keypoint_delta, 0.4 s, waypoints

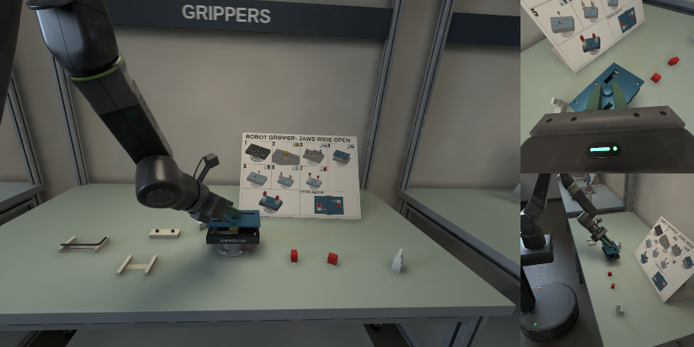R -59 288 544, 55 57 61, 74 0 -67, 19. Base. Camera 396, 1 32 95, 100 -4 0

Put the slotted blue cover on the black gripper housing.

R500504500514500487486500512 B500500500
